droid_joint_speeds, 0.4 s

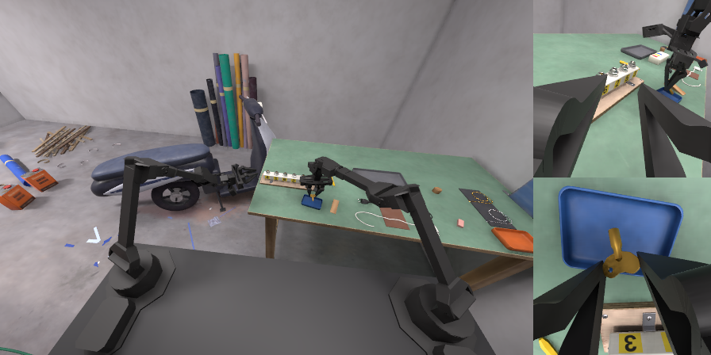R joints 35 48 54 0 78 27, 517 -153 850, 0 0 -100, -13 99 0, 26. L joints 20 33 105 127 58 33, 540 143 947, 45 -89 -6, -89 -45 0, 26. Camera -124 10 1514, 74 8 -66, 11 -99 0

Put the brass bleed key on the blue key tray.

[0.00, 0.01, 0.16, 0.02, -0.17, 0.00, 0.76, 0.00, 0.00, 0.00, 0.00, 0.00, 0.00, 0.60]
